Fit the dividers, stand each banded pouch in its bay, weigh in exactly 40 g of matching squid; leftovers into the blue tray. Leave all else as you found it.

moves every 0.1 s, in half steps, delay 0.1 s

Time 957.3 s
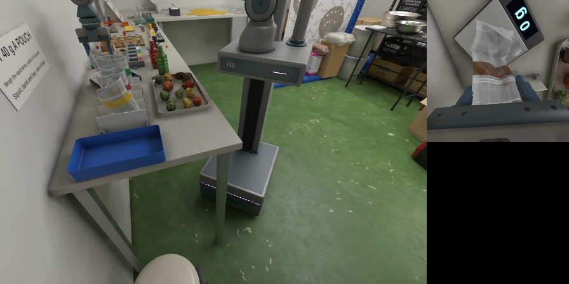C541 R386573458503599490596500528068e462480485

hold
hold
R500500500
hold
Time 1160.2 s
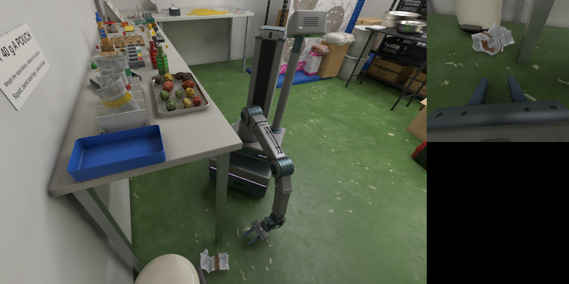C541 R549798367417541461451484586038e591690414

hold
hold
hold
hold
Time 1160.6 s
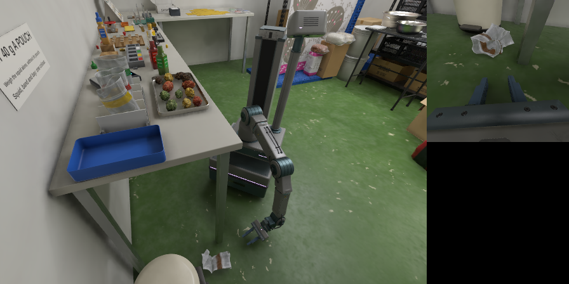C541 R549798367417541461451484586038e591690415

hold
hold
hold
hold
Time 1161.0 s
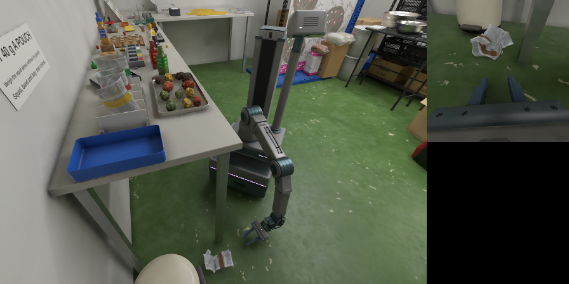C541 R549798367417541461451484586038e591690415

hold
hold
hold
hold
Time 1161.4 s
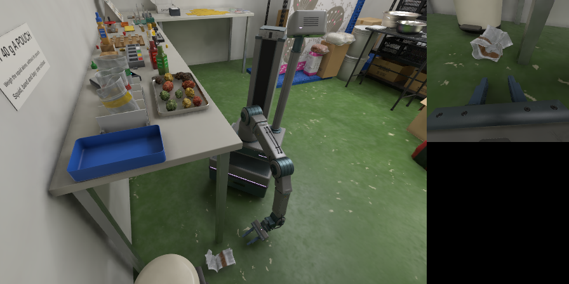C541 R549798367417541461451484586038e591690415

hold
hold
hold
hold
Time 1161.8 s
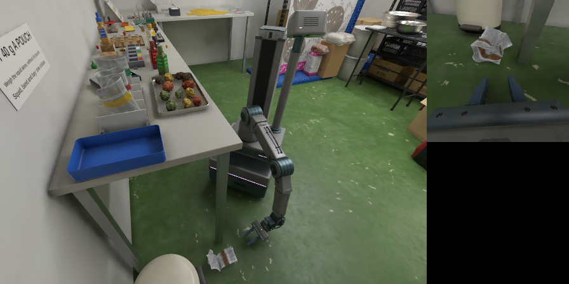C541 R549798367417541461451484586038e591690415

hold
R474506476500498500500
R448512453500496500500
R431514440500494500500
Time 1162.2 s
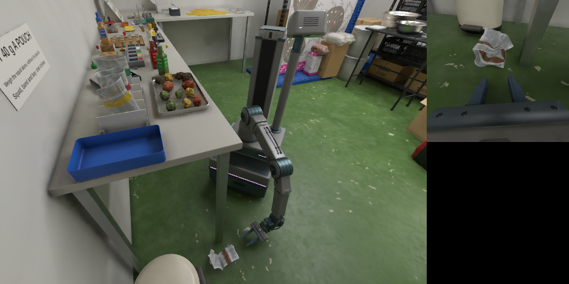C541 R548798366418541460451484586038e590690414

R433514444500494500500e448530495
R436516456500496500500
R440516473
R447514483
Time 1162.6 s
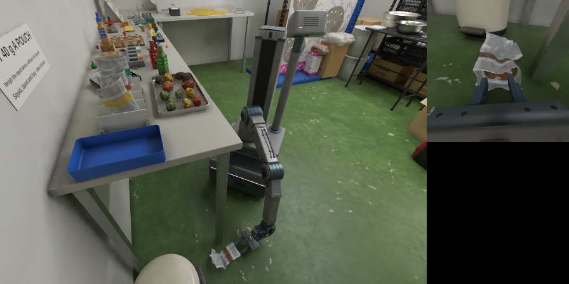C541 R533802354419541458448484584038e580697414

R455510486500498500534
R471504489
R486498495
R494496497
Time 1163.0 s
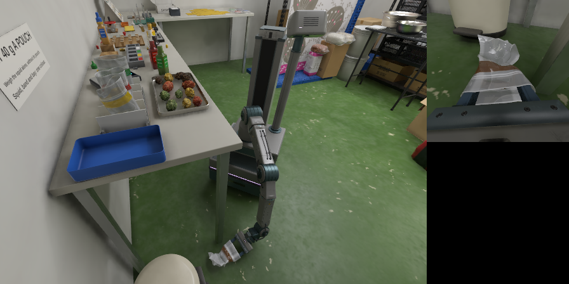C541 R525803351419541457448484584067e575700414

R494498497
hold
hold
R500498500
hold
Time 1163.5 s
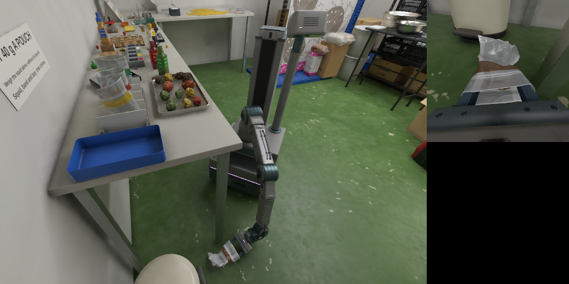C541 R524803351419541457448484584067e574700414

hold
hold
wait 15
R502498500500500498497
R512484501503502488495
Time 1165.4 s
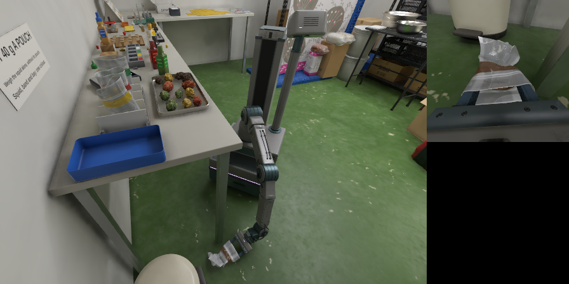C541 R524803351419541457448484584067e574700414

R524466502506502478490
R530452501507504472500
R532454503508504473510
R532454503509504471500
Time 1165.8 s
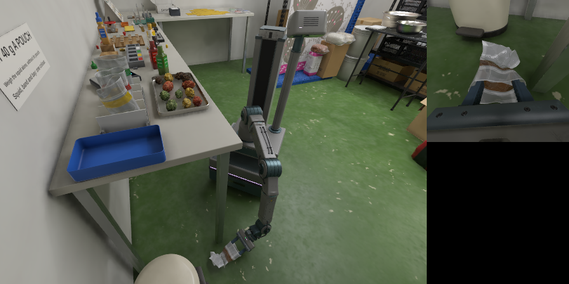C541 R529796351425554461447489584054e574686410

R534454505511504471500
R534456507511504469500
R533460509513504469500e458418498
R531466511515504467500e444428501
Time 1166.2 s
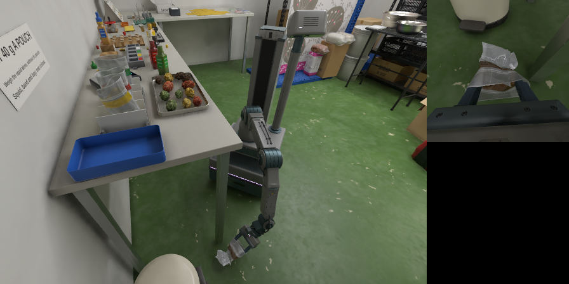C541 R535788353436569466447493585063e570667408

R531470513517504463500
R531472513520504462500
R533470513520506462500
R535472515519506464500
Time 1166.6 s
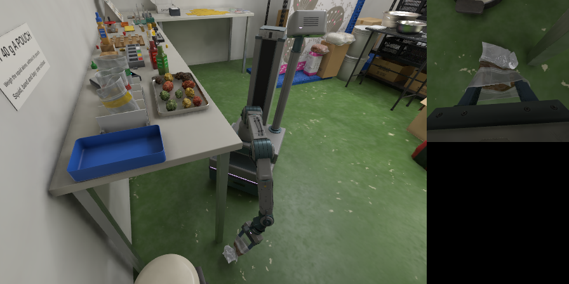C541 R543781355457587478448496586063e558653409

R535472515517504463500
R535472515518504461500
R535470517520504462500
R535468517520504462500
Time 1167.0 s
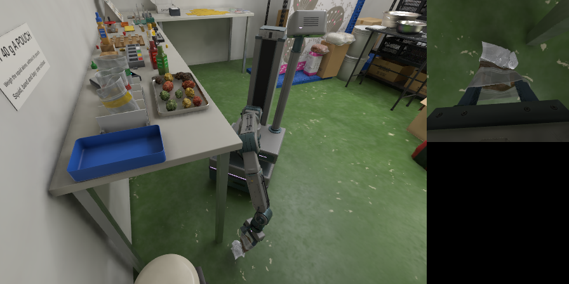C541 R551774358480598490451499587063e542647412

R533470515517504465500
R521482508510504477500
hold
hold
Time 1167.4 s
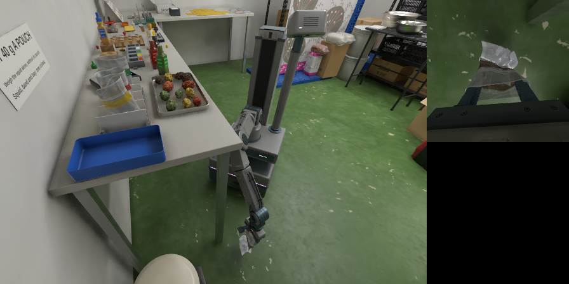C541 R556769360500600500453500588063e528648416

R500500502
hold
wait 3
R498514500
R498528500
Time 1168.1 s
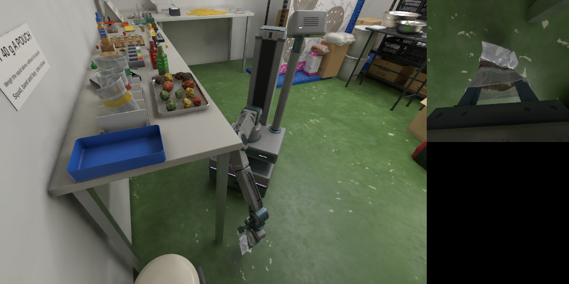C541 R556769361500600500453500588063e528648416

R498536500
R498536498500498500490
R496540498500494500490
R498544500500488500461
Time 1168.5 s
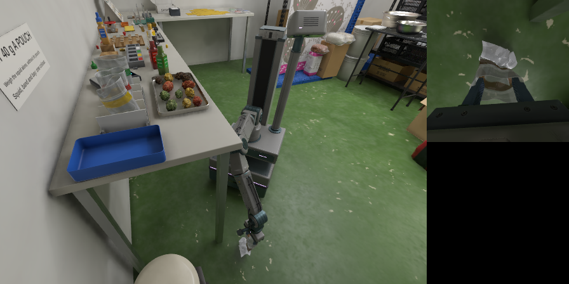C541 R556777360500600500452500588053e528653415

R500546500500486500500
R502544500500484500500
R500532500500476500500
R500518500500466500500e488526503
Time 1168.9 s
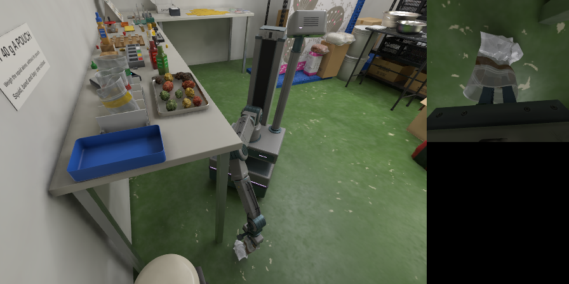C541 R556786360500600500443500582014e529661413

R498510500500460500500
R498510500500460500500
R500508500500460500500
R500510502500460500500
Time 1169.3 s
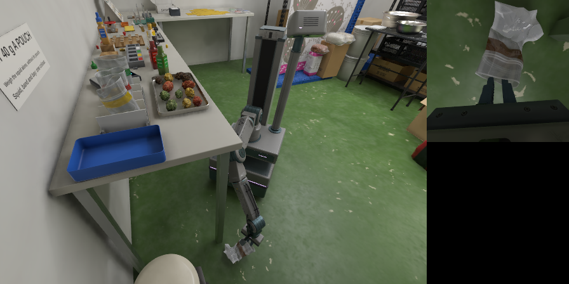C541 R556788360500600500423500564014e527666414

R500508500500460500500
R500510500500460500500
R500510500500460500500
R498510500500462500500
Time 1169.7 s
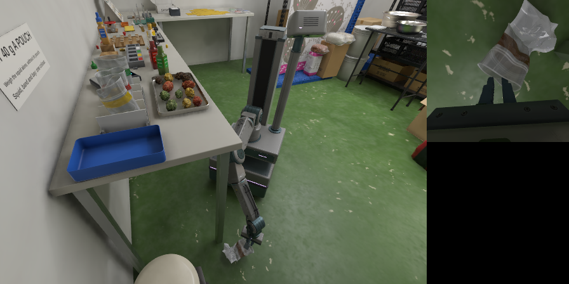C541 R556790360500600500408500539014e526668414

R500506500500476500500
R500502500
hold
hold
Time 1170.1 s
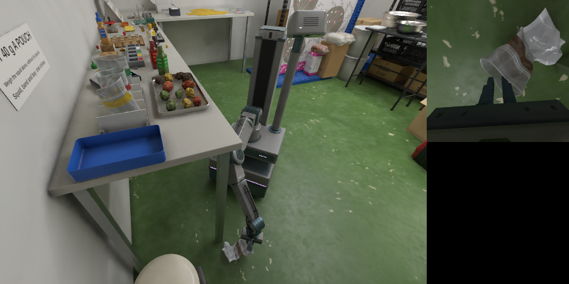C541 R556791360500600500403500525014e525670415

hold
hold
hold
hold
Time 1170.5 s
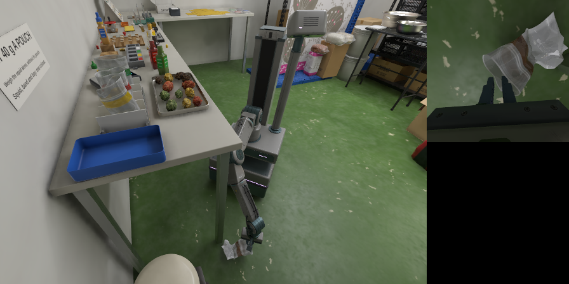C541 R556791360500600500403500526014e525670415

hold
hold
hold
hold
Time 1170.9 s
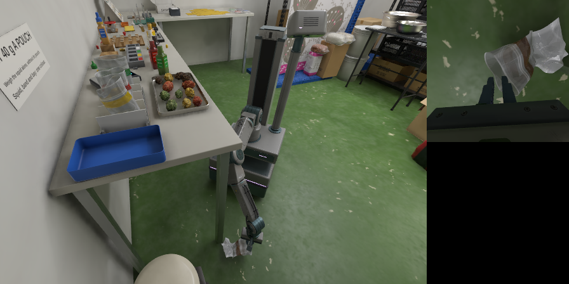C541 R556791360500600500403500526014e525670415

hold
hold
hold
hold
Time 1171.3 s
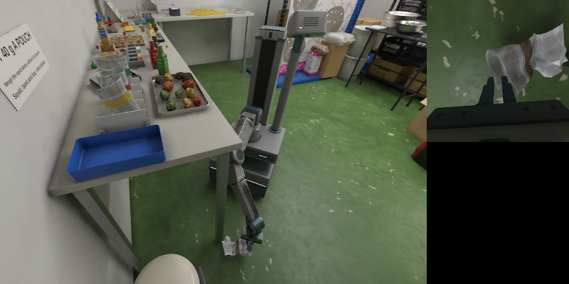C541 R556791360500600500403500526014e525670415

hold
hold
hold
hold
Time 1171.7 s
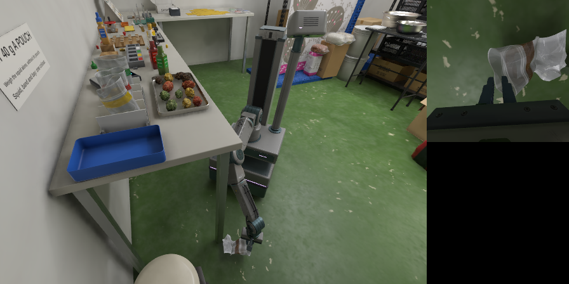C541 R556791360500600500403500526014e525670415

hold
hold
hold
hold
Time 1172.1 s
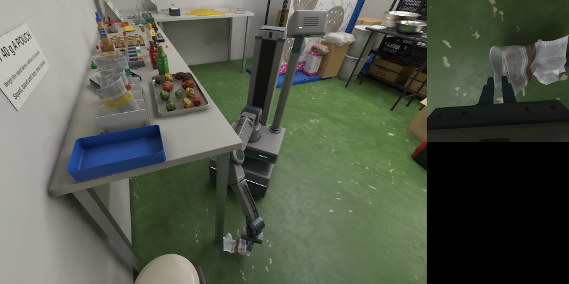C541 R556791360500600500403500526014e525670415

hold
hold
hold
hold
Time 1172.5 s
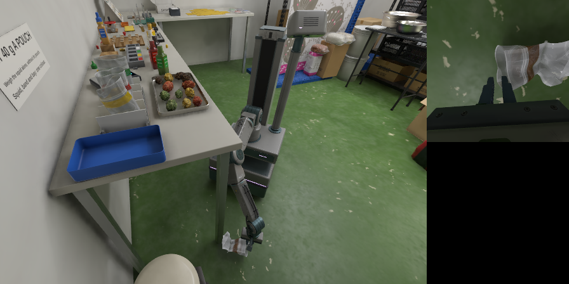C541 R556791360500600500403500526014e525670415

hold
hold
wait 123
R504494498498512502500
R510488497496526502500
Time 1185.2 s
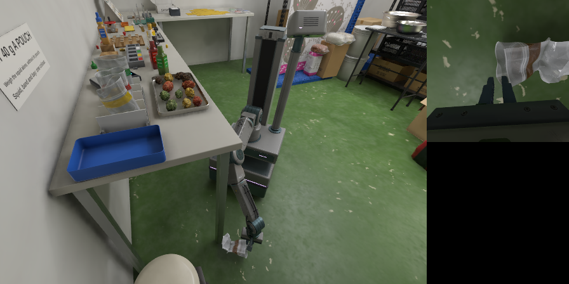C541 R556791360500600500403500526014e525670415

R514484495496534504500
R512486495496536504500
R514484495496534502500
R510484495496534502500
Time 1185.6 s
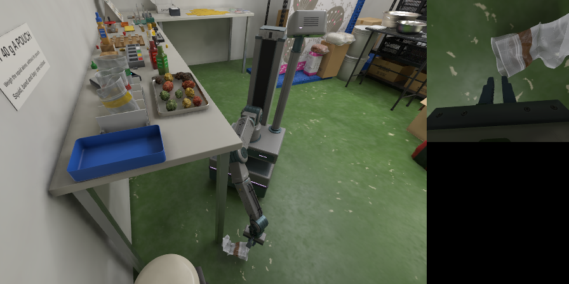C541 R558788360497600497412499548014e529666413

R512484495496534504500
R512486495496534504500
R512486495496534502500e518484496
R510486497496532502500e516482497
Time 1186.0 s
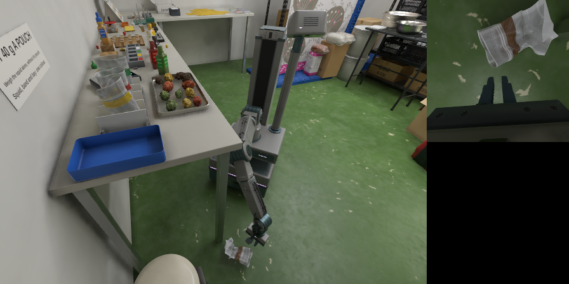C541 R561785359495600495426499568014e534661412

R506490497496520502500e512488497
R504496498498508502500e506496499
hold
hold
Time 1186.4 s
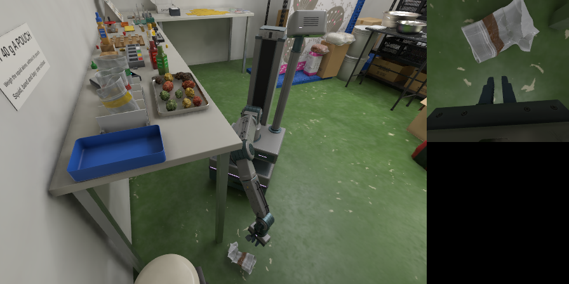C541 R562784358493600494436500576014e536659411

hold
B501500502
B503500509
B506500521
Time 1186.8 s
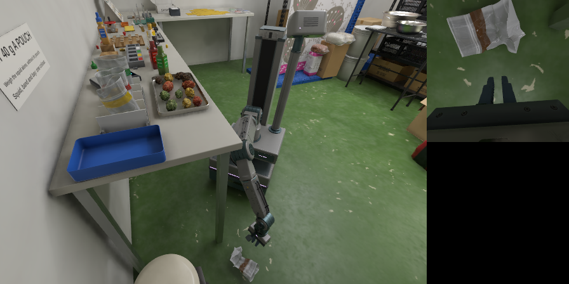C541 R562784358493600494435500576014e536659411

R502500500 B510500536
R504500500 B514501549
B518501560
R502500500 B520501568
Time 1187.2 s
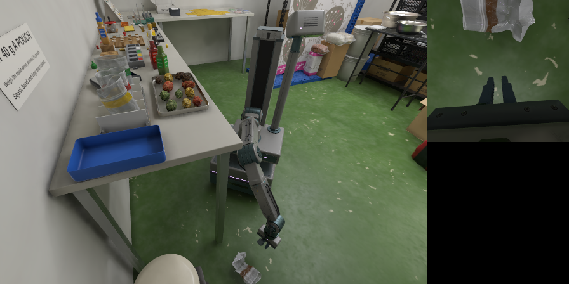C541 R577784354494600493428500569014e544659406

B522501573
R502500501 B523502579
B525502583
B525502584
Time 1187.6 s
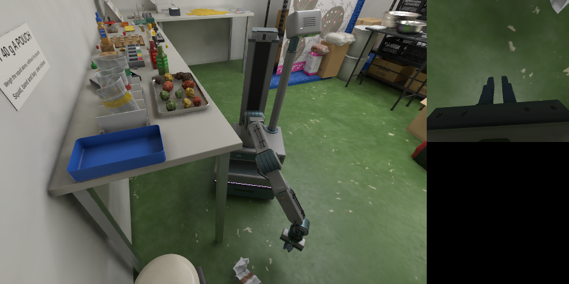C541 R608784351495600492415500552014e564659395

B524502580
B522502576
B521502570
B519501562
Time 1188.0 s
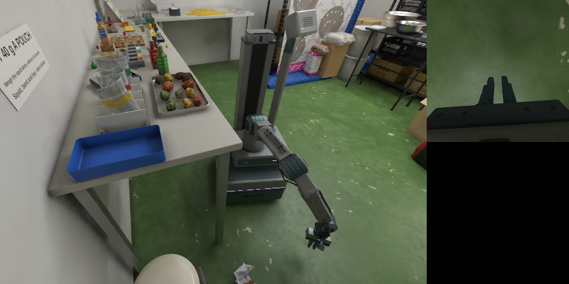C541 R642784355497600491405500532014e589659388

R498500499 B516501552
B512501541
B508501529
R499500499 B505501516
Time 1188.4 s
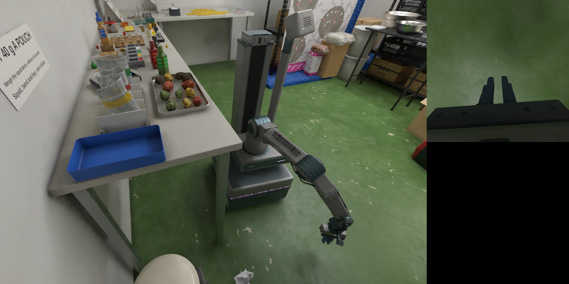C541 R661784361498600491402500518014e607659386

R497500497
hold
hold
hold
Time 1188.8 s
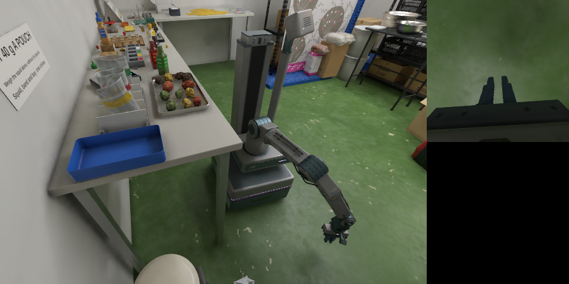C541 R663784362498600491401500516014e609659386

hold
B500500500
hold
R493500499499504501486
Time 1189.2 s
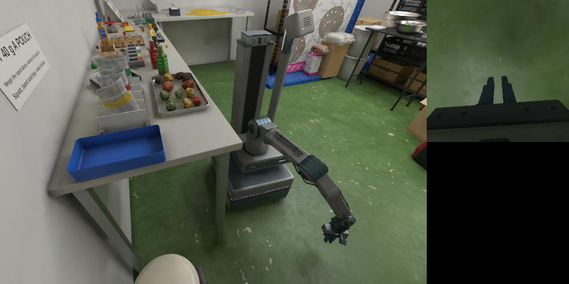C541 R663784362498600491401500516014e609659386

R472500494494516506500
R451500490489528511500
R439500487486534514500
R438502488486536514500
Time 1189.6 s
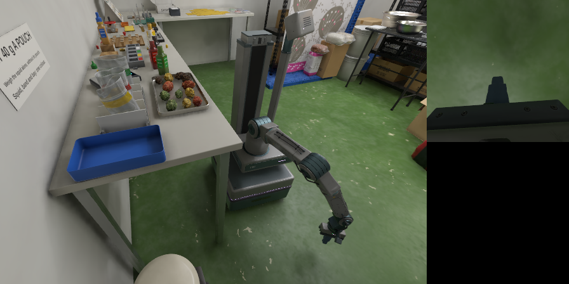C541 R656784360492599487405496529000e611657387

R435500488487536515500
R436500490487536515500
R436500490487538515500
R436500490486538514500
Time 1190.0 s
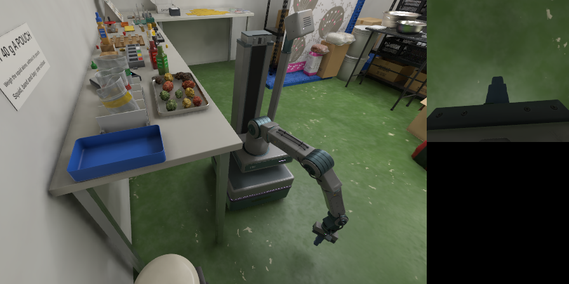C541 R643784358478596481416491553000e614654389

R436500490486536514500
R436500490486536514500
R435502491487536515500
R435500491487536515500
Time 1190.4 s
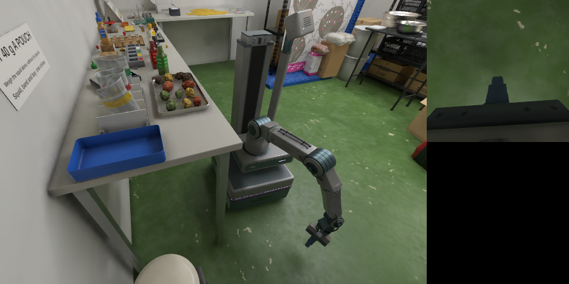C541 R632784356465591480431490572000e617654391

R435500491487536515500e500516497
R436500492486536514500e494516494
R436502492486536514500
R438500494487536515500
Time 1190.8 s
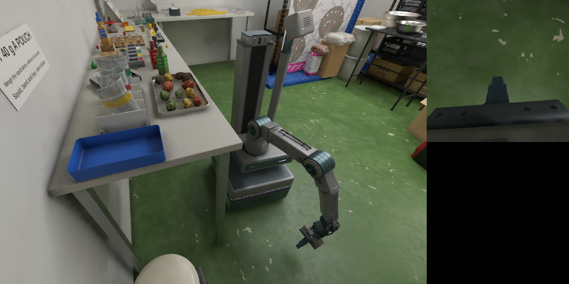C541 R617785354449584483456492589000e617656390

R435502494487538515500
R435504494487538515500
R434506495489534517500
R432508497490532518500
